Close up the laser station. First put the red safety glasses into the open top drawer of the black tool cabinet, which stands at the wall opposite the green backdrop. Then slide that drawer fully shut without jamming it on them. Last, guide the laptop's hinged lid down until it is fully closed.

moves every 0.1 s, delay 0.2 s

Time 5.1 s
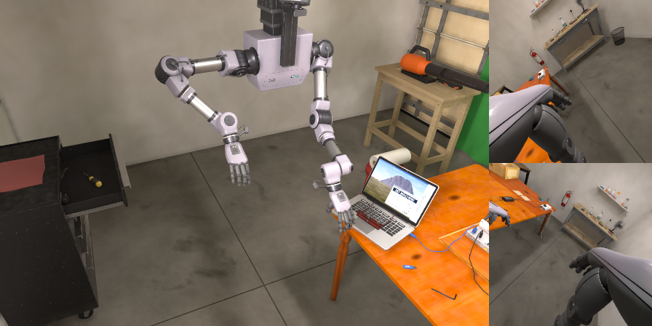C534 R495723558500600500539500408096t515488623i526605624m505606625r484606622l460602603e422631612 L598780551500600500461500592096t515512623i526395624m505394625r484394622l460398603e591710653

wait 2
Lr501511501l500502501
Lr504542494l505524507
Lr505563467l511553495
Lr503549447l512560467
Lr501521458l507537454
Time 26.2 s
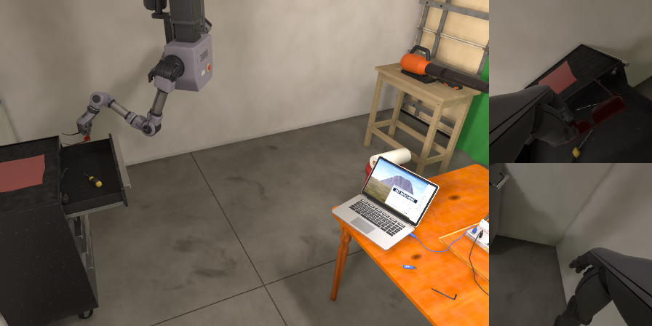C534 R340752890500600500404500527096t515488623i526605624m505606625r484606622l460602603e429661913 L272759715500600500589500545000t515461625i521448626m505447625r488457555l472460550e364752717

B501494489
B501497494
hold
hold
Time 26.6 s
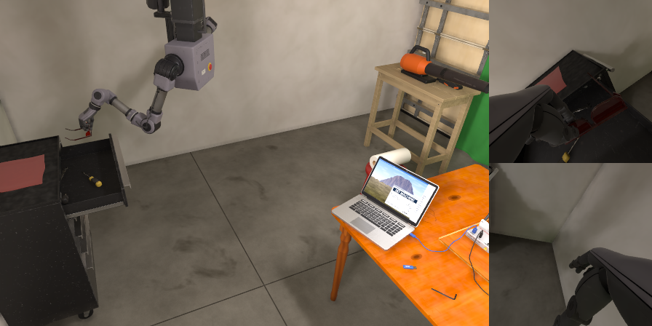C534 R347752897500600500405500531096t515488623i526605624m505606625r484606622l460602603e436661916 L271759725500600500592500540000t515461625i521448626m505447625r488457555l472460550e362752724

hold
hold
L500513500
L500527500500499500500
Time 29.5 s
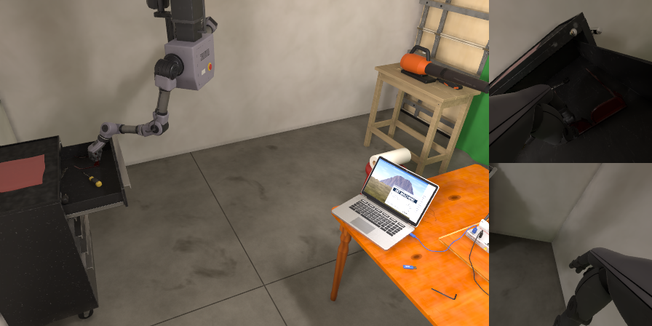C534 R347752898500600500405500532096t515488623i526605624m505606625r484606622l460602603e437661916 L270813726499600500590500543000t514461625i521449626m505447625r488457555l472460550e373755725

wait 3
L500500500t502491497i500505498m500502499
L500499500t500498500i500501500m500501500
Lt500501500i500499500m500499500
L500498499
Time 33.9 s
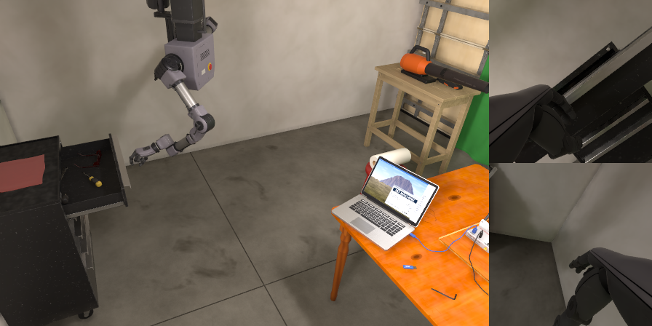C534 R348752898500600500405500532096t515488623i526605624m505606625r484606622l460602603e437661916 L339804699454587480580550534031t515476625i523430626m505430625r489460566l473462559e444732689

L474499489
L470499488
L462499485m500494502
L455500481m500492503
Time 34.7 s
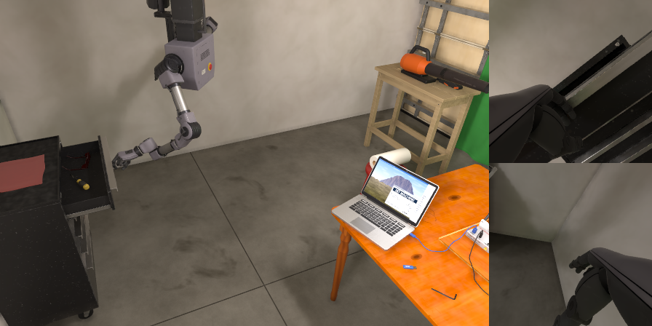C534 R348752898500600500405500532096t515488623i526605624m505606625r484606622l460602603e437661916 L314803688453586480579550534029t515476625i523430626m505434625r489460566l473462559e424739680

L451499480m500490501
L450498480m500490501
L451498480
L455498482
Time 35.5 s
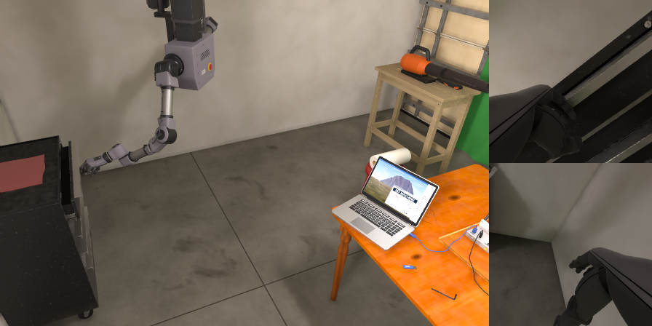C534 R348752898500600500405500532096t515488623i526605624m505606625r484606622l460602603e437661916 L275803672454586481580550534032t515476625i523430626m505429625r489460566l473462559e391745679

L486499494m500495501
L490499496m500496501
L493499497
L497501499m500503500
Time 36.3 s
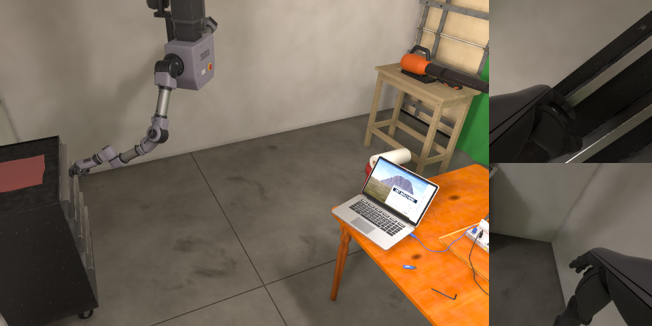C534 R348752898500600500405500532096t515488623i526605624m505606625r484606622l460602603e437661916 L265803668454586480580550534033t515476625i523430626m505427626r489460566l473462559e382745681

L511497504t500495500i499506500m500505500
L521492508500501499500t500495500i499507500m500505500
L528482511501502496500t500495500i499507500m500505500
L528469511502502493500t500495500i499507500m500505500
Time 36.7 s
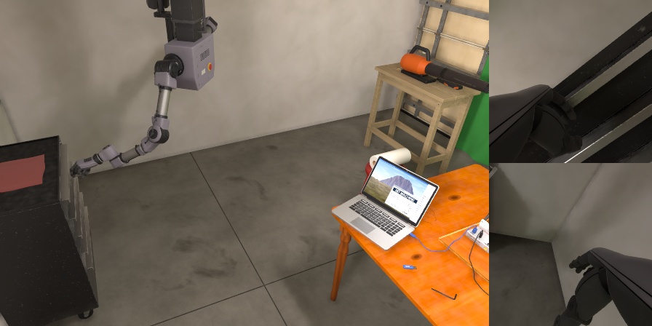C534 R347752898500600500405500532096t515488623i526605624m505606625r484606622l460602603e437661916 L266802669453586480580550533027t515474625i522433626m505431625r489460566l473462559e384745680

L523461508503503491500t500495500i499507500m500505500
L516458503503504489500t500495500i499507500m500505500
L502458492503505489500t500495500i499507499m500505500
L488459483503505489500t500495500i499506499m500505500
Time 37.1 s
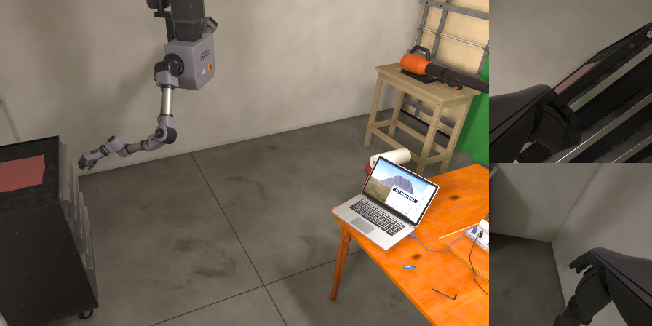C534 R348752898500600500405500532096t515488623i526605624m505606625r484606622l460602603e437661916 L278791673461591485585542532013t515468625i521442626m505438625r489460566l473462559e395738670

L476464476503504488500t500495500m500506500
L470471473504504488500t500495500m500506500
L467475471504504489500t500495500m500505500
L467476469503503489500t501494498i500503499m500502499r500500499
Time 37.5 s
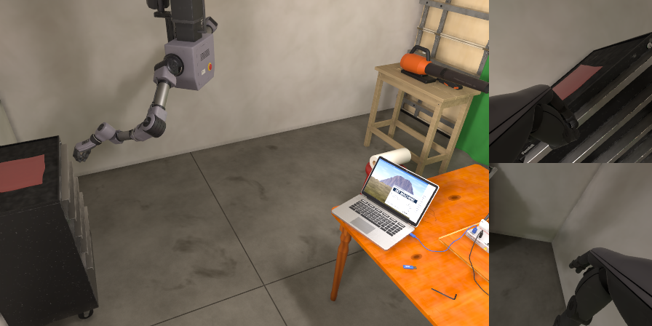C534 R348752897500600500405500532096t515488623i526605624m505606625r484606622l460602603e437661916 L275774667476597491593526527001t515462625i521449625m505444626r489460566l473462559e385713650

L469477471503503490500t501490496i500505498m500504497r500500497l500500498
L473481476503503491500t501492497m500503498
L477485480502503492500t501496499i500503499m500501500r500500497l500500497
L482489487501503494500r500500497
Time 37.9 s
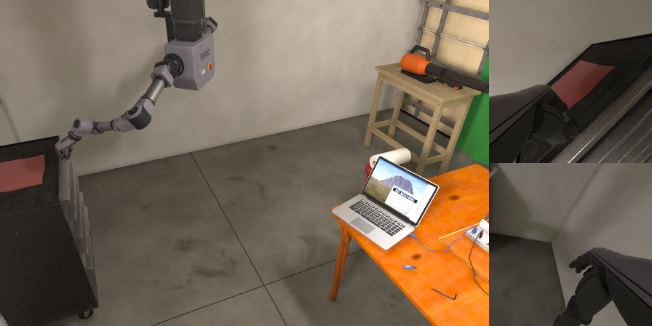C534 R347752898500600500405500532096t515488623i526605624m505606625r484606622l460602603e437661916 L262764655491600497597509523000t515458624i521449625m505449625r489460565l473462559e371703648

L491495493500501497500t501496499l500500498
L498499497500500499500r500499498l500499498
Ll500499499
hold
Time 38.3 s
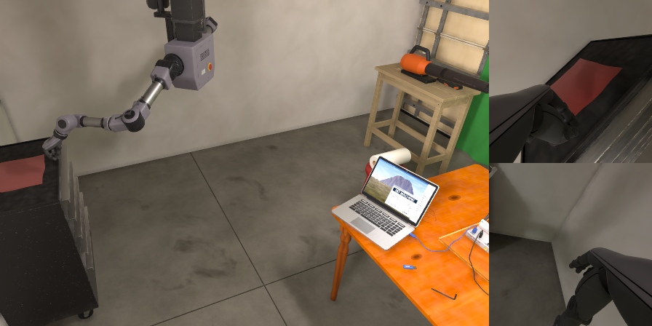C534 R347752898500600500405500532096t515488623i526605624m505606625r484606622l460602603e437661916 L255759648500600500598500520000t515459624i521448626m505449625r489460561l473462556e361710655

hold
B500501502
B500503507
B500506512
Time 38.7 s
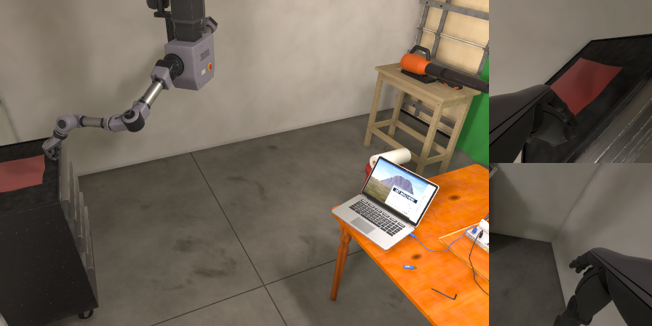C534 R348752898500600500405500532096t515488623i526605624m505606625r484606622l460602603e437661916 L255759648500600500598500520000t515459624i521448626m505449625r488459560l473461555e361710655

B499509517
Li500503499 B499512522
B499514527
B499516532
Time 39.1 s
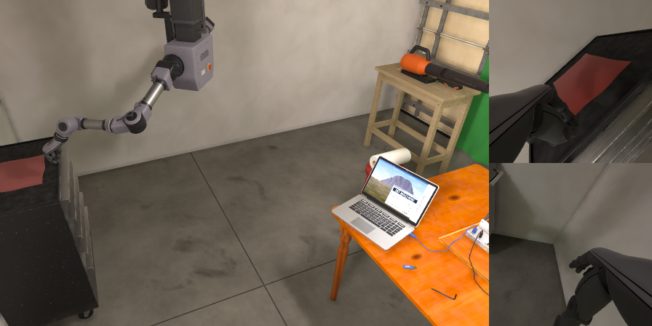C534 R342752892500600500404500528096t515488623i526605624m505606625r484606622l460602603e432661915 L259759639500600500597500524000t515459624i521448626m505449625r488459560l473461555e365710651

B499519537
L500500500 B498521540
B498523544
B498525549
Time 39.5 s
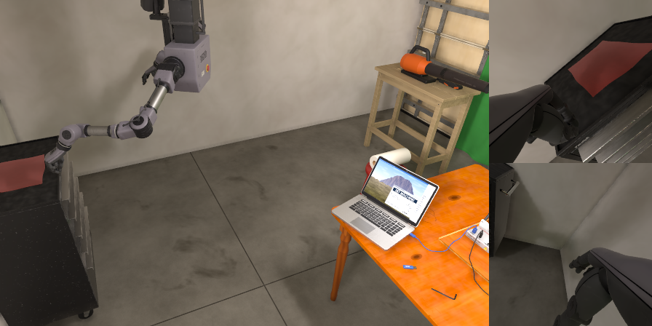C534 R329752876500600500402500518096t515488623i526605624m505606625r484606622l460602603e417661908 L272759616500600500594500533000t515459624i521448626m505449625r488459560l473461555e375710640

B497527553
B497529557
B497531562
B497533565
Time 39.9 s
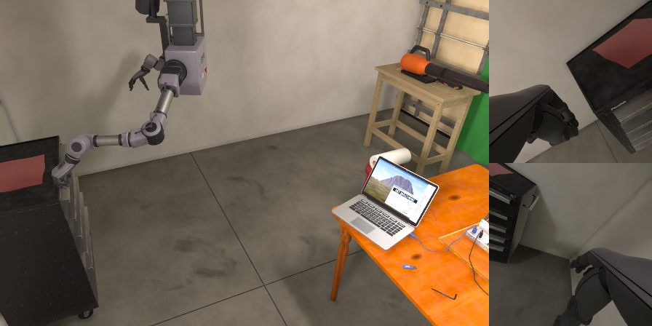C534 R313752850500600500400500503096t515488623i526605624m505606625r484606622l460602603e395661896 L295759585500600500588500547000t515459624i521448626m505449625r488459560l473461555e392710624

B496534566
B496536571
B496538574
B495539576
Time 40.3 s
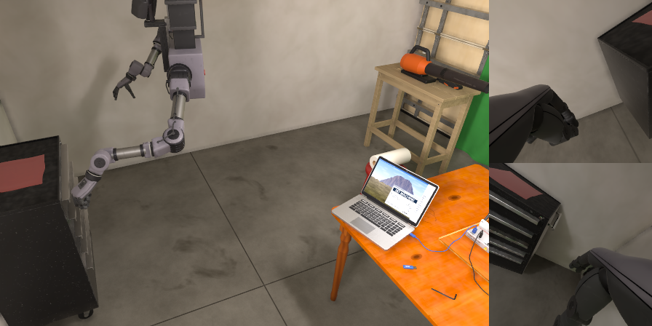C534 R297752813500600500401500483096t515488623i526605624m505606625r484606622l460602603e370661874 L333759549500600500577500564000t515459624i521448626m505449625r488459560l473461555e419710607

B495540580
B495540580
B495542582
B495543583
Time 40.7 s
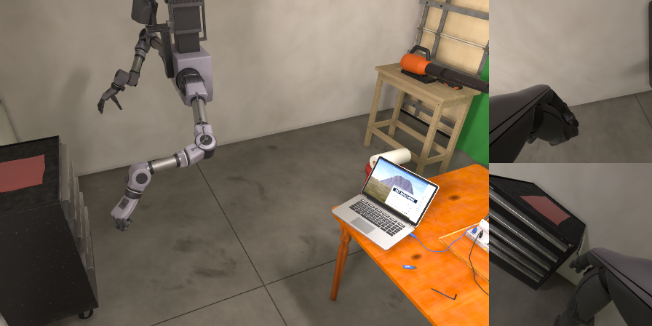C534 R289752766500600500408500461096t515488623i526605624m505606625r484606622l460602603e346661843 L385759518500600500560500580000t515459624i521448626m505449625r488459560l473461555e455710595

B495544586
B494544586
L500501501 B494544588
B494544587
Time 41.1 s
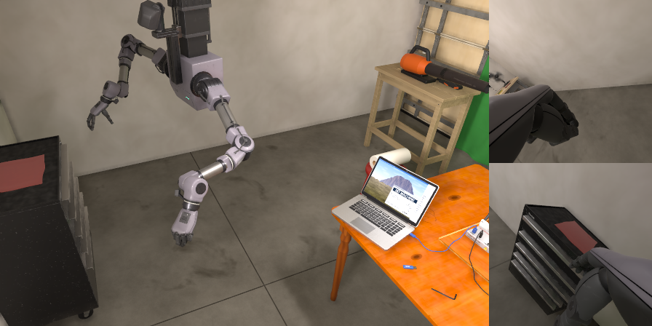C534 R292752721500600500419500442096t515488623i526605624m505606625r484606622l460602603e329660804 L439759500499600500541500591000t515459624i521448626m505449625r488459560l473461555e496710590

B495544586
B495544587
Lt500497498 B494544587
B494543585
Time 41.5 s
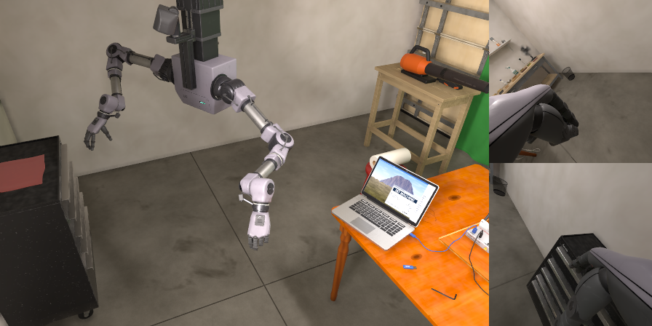C534 R310752664500600500440500420096t515488623i526605624m505606625r484606622l460602603e321660760 L516759496499600500513500599000t515459624i521448626m505449625r488459560l473461555e539710597

B495543585
Lt501496499 B495542583
B495542581
B495541580
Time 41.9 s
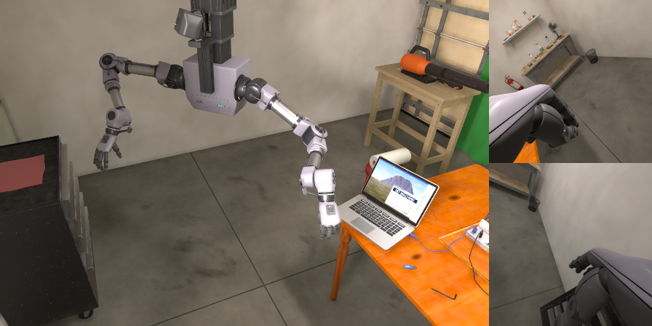C534 R340752620500600500462500408096t515488623i526605624m505606625r484606622l460602603e326660715 L582759511499600500487500599000t514459624i521449625m505449625r488459560l473461555e578710615

B495540578
B496538575
B496537573
B496535570
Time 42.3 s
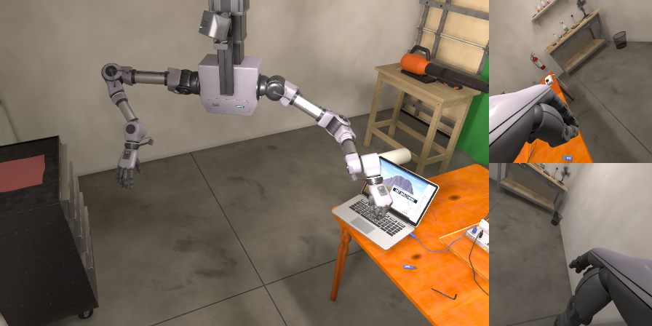C534 R376752588500600500485500401096t515488623i526605624m505606625r484606622l460602603e340660677 L638759539499600500464500593000t515459624i521449625m505449625r488459560l473461555e609710639

B496534566
B496533565
B497531561
B497529556
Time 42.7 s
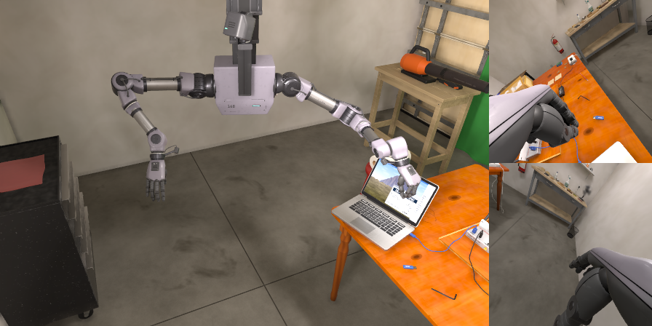C534 R413752568500600500506500400096t515488623i526605624m505606625r484606622l460602603e360660646 L679759574499600500445500584000t515459624i521449625m505449625r488459560l473461555e631710667

B498527552
B498524548
B498522544
B498520540
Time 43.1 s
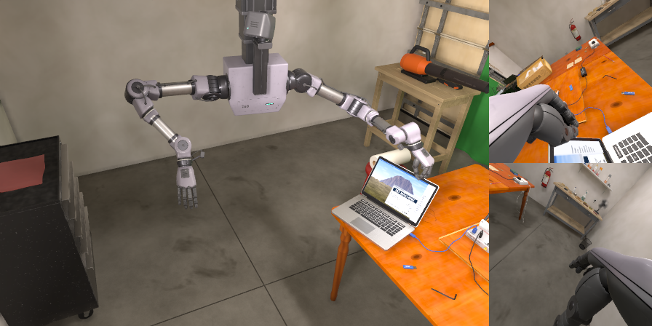C534 R446752557500600500522500403096t515488623i526605624m505606625r484606622l460602603e381661625 L707759608500600500432500573000t515459624i521449625m505449625r488459560l473461555e644710692

B499518535
B499515530
B499513526
B499511521
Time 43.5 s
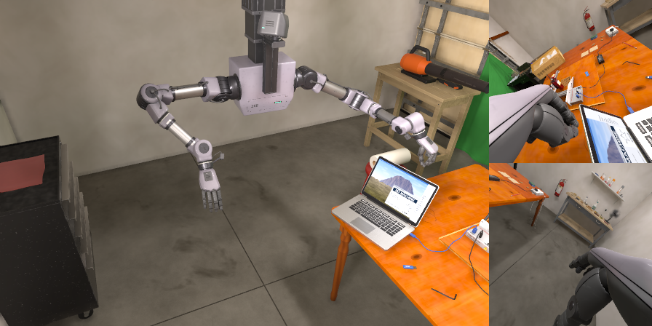C534 R469752553500600500534500406096t515488623i526605624m505606625r484606622l460602603e398661613 L722759634500600500424500565000t515459624i521449625m505449625r488459560l473461555e651710711

B500509516
B500505510
B500503506
hold
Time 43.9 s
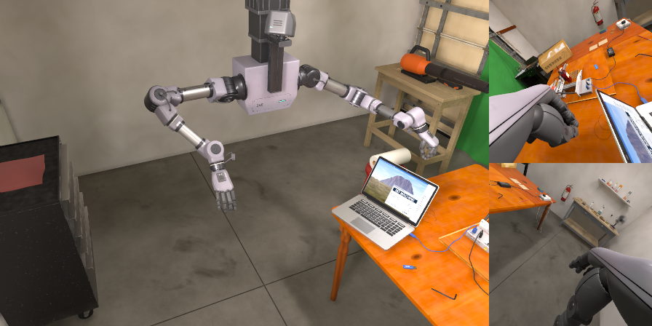C534 R480752552500600500539500408096t515488623i526605624m505606625r484606622l460602603e407661607 L729759647500600500421500561000t515459624i521449625m505449625r488459560l473461555e653710722

hold
hold
hold
hold
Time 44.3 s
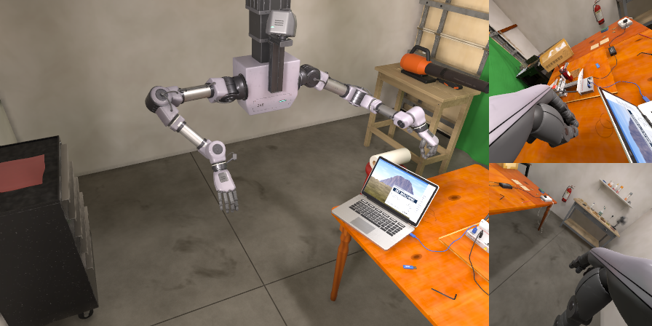C534 R482752552500600500540500408096t515488623i526605624m505606625r484606622l460602603e409661606 L730759649500600500420500560000t515459624i521449625m505449625r488459560l473461555e654710723

L500511499
L500523498
L500533497
L500539496
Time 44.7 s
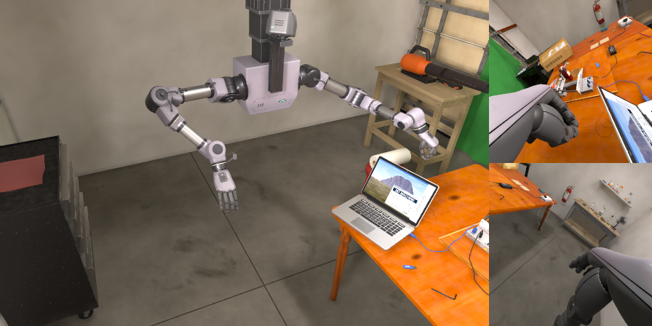C534 R482752552500600500540500408096t515488623i526605624m505606625r484606622l460602603e409661606 L730762649500600500420500560000t515459624i521449625m505449625r488459560l473461555e653712723

L495540492
L489537489
L482527485
L477515482
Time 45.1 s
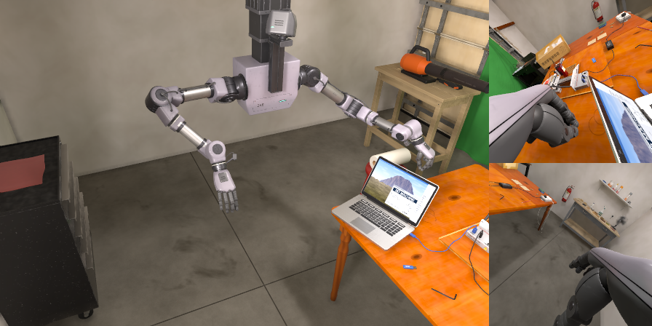C534 R482752552500600500540500408096t515488623i526605624m505606625r484606622l460602603e409661606 L728778646499600500420500560000t515459624i521449625m505449625r488459560l473461555e648723715

L478508484
L482505487
L489503492
L491504494t504493498i500505498m500503498
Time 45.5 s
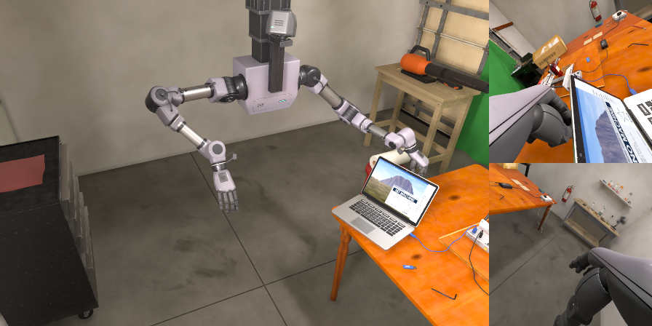C534 R482752552500600500540500408096t515488623i526605624m505606625r484606622l460602603e409661606 L721784640500600500420500560000t512458623i521449625m505449625r488459560l473461555e642731711

Lt504489497i499507498m500505498r500500499l500500499
L494505496500500500500r500499498l500499498
Lr500499497
L493504495t504492497i500506497l500499498
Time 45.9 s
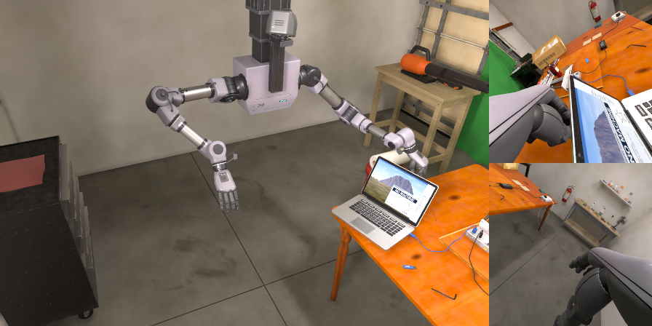C534 R483752552500600500540500408096t515488623i526605624m505606625r484606622l460602603e409661606 L719784639500600500420500560000t512457623i521449626m505448625r488459560l473461554e641731711

L486502491t504492498i500504498m500504498
L478501484t504491497i500504498
L469500477t505490497i500505498m500505497
L462499473r500499499l500500499
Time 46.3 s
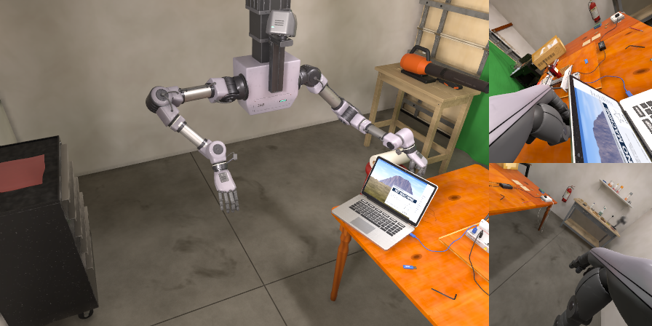C534 R483752552500600500540500408096t515488623i526605624m505606625r484606622l460602603e409661606 L717783637500600500420500560000t511456624i521450625m505448626r488458557l472460552e641732711

L461499473
L461500472
L461503472
L461506473
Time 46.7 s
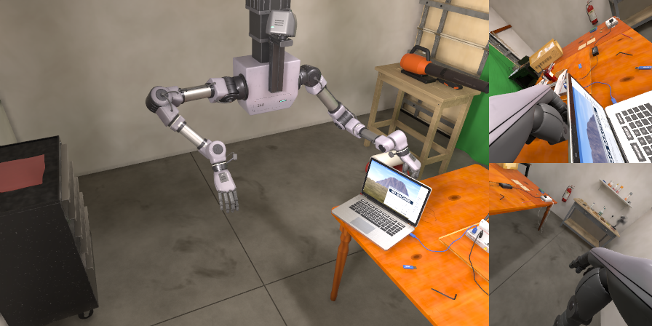C534 R483752552500600500540500408096t515488623i526605624m505606625r484606622l460602603e409661606 L704781627500600500420500560000t512456624i521449625m505448625r488457556l472460551e635738708

L462510473
L462513473
L463517473
L465521475
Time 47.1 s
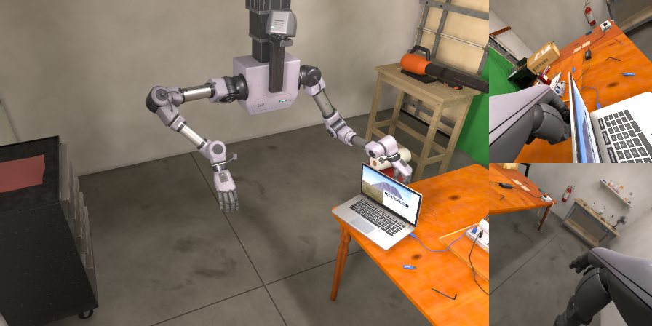C534 R483752552500600500540500408096t515488623i526605624m505606625r484606622l460602603e409661606 L689783616501600500420501560000t513456624i521449625m505448625r488457556l472460551e624745699

L466525476
L468528478
L470531480
L473534482
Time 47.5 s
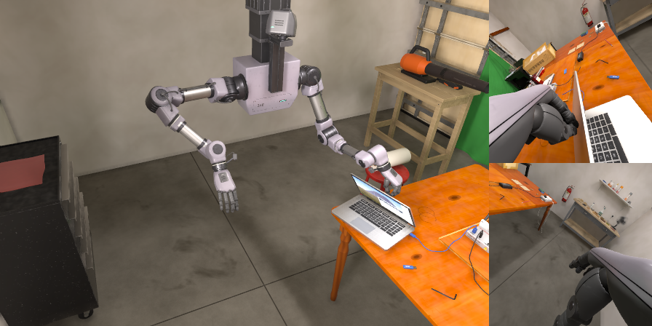C534 R482752552500600500540500408096t515488623i526605624m505606625r484606622l460602603e409661606 L676791606501600500420501560000t513456624i521449625m505449625r488457556l472460551e611751689

L475538483t502498499i500502499m500502499r500500499
L479539486r500501501l500500501
L482541489t502498499r500501503l500501502
L485542491i500501500r500501504l500501503
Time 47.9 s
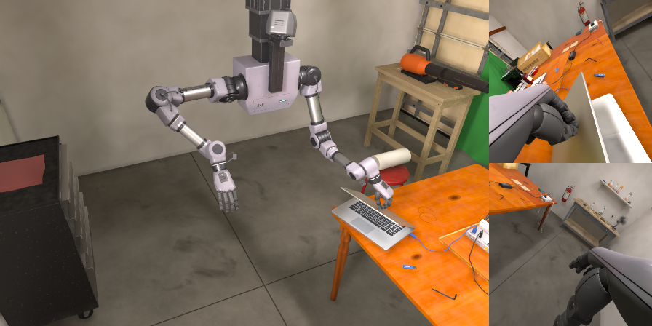C534 R482752552500600500540500408096t515488623i526605624m505606625r484606622l460602603e409661606 L666804599501600500420501560000t513458624i521450625m505449625r488457556l472460551e601753681

L488540494r500501503
L492534497
L495526499l500500501
L497519500
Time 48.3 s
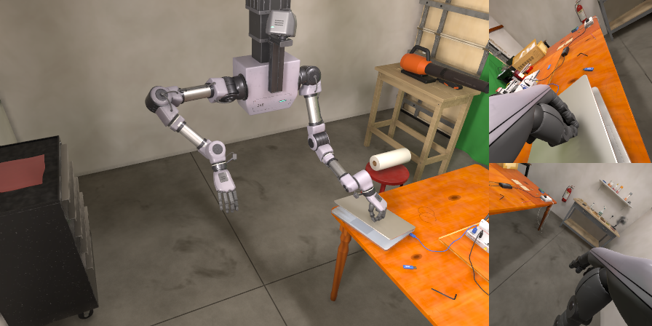C534 R482752552500600500540500408096t515488623i526605624m505606625r484606622l460602603e409661606 L660820595500600500420500560000t513458624i521450625m505449625r488458560l473461554e597752676

L498512501t501497499i500500499
Lt502493497i500502499m500503498
Lt502489496i500504498m500505498r500500499l500500499
Li500505498r500499498l500499498
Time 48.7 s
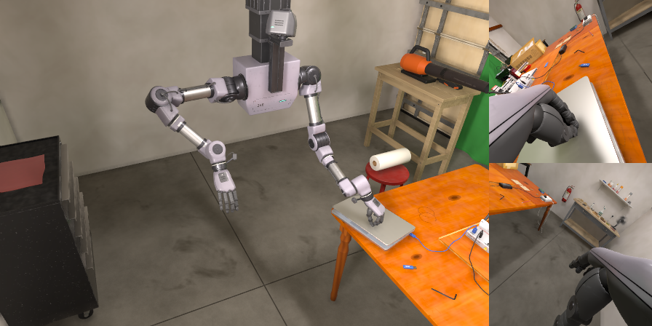C534 R482752552500600500540500408096t515488623i526605624m505606625r484606622l460602603e409661606 L660825594501600500420501560000t513458624i521449625m505449625r488459560l473461555e597751673

L499504502t503490497r500499497
L499505502l500499498
L499506502t503489497i500506499r500499498l500500498
L499507502
L499507502l500500499
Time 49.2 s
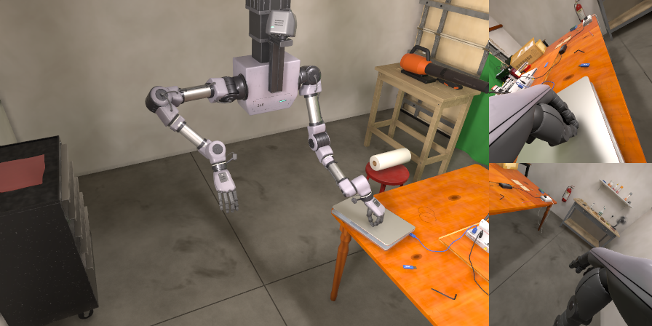C534 R482752552500600500540500408096t515488623i526605624m505606625r484606622l460602603e409661606 L660826594501600500420501560000t513457624i521450625m505449625r488458557l472460552e597751673

L500507502t503492497i500504498m500503498
L500507502t503493498i500503498r500501501l500500501
L500507502r500501502
L500507502t503494498i500502499m500503499r500501503l500501502
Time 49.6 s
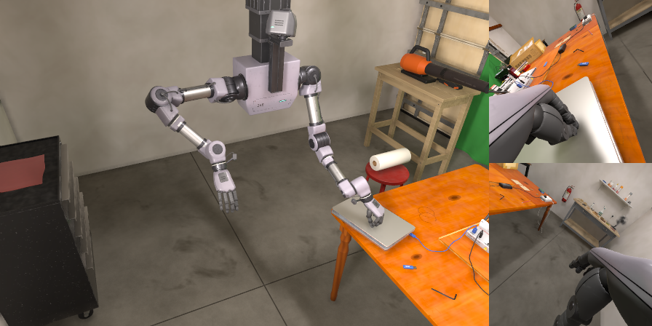C534 R482752552500600500540500408096t515488623i526605624m505606625r484606622l460602603e409661606 L659827594500600500420500560000t513457624i521450625m505449625r488457556l472460551e597751672

L499507503m500502499r500501503l500501503
L499507503
L500508503r500501502
L500508503t503493498i500502499m500503499r500500501
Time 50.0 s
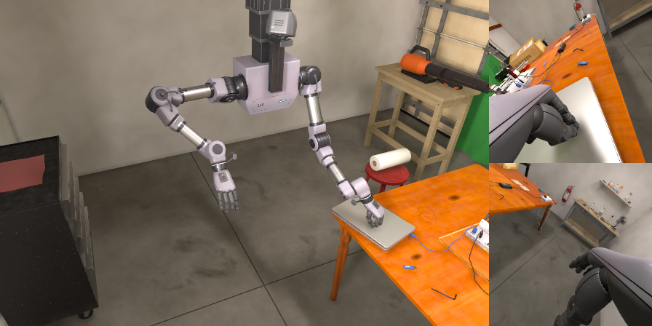C534 R482752552500600500540500408096t515488623i526605624m505606625r484606622l460602603e409661606 L659828594500600500420500560000t513458624i521451625m505449625r488458559l473461553e597751671

L500507503t502495499i500501499m500502499r500500499
L499500501500500500500t502493498i500501499m500503499r500500499
L499500502t502494498m500502499r500500501
L500501502i500500499
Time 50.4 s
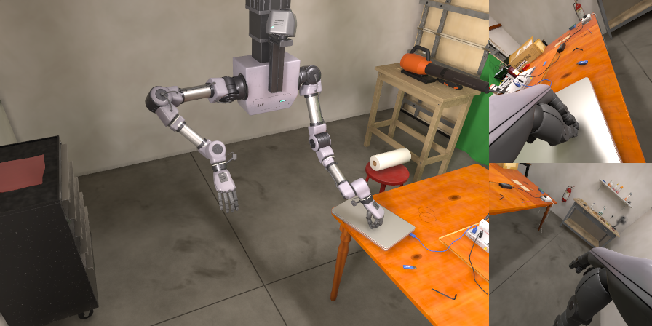C534 R482752552500600500540500408096t515488623i526605624m505606625r484606622l460602603e409661606 L660829594500600500420500560000t513458624i521451625m505449625r488459560l473461555e597750671

Lt502495498l500501501
Lt502494498
Lt502493497i500500499m500503498
Lt502494498r500500498l500499498
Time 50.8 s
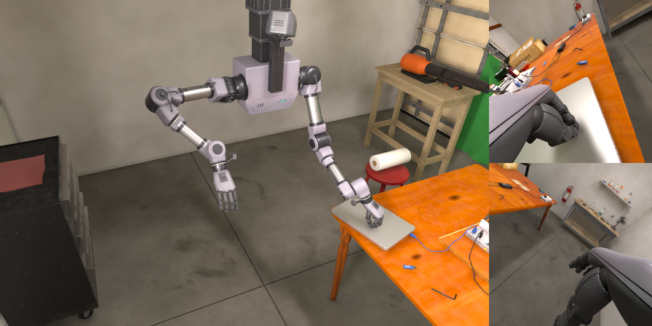C534 R482752552500600500540500408096t515488623i526605624m505606625r484606622l460602603e409661606 L659829594500600500420500560000t513459624i521451625m505450625r488459561l473462555e597751671

Lt501497499i500495501m500501500l500499499
L500493501t501502500i501493501m500496501r500500499
L500482502t500519502i502476504m500480503r500501503l500501503
L498470502t500535501i504462502m500470502r500501505l500501504
L496462503t501535499i503466500m500470499r500501506l500501504
L492459505i502478498m500478498
